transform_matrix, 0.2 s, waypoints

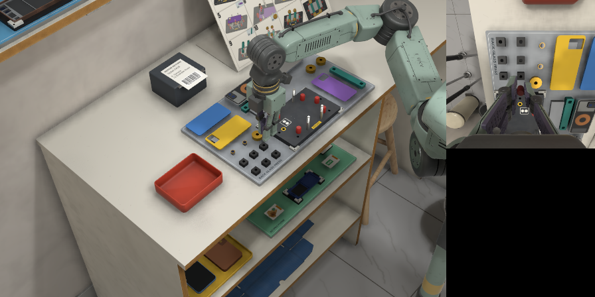R 624 130 923, 0 0 -100, 100 -1 0, 13. Base. Camera -127 984 2080, 50 -46 -73, -72 -69 -5
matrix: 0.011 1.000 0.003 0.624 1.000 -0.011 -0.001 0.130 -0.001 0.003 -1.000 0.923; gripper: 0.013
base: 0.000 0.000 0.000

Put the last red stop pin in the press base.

matrix: 0.012 1.000 -0.002 0.622 1.000 -0.012 -0.007 0.084 -0.007 -0.001 -1.000 0.920; gripper: 0.010
